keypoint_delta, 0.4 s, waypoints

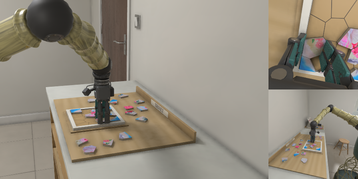R -129 495 1207, 0 100 0, -29 0 96, 43. Camera 1342, 0 29 96, 100 -2 0

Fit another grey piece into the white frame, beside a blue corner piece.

R500500500505501485496501514
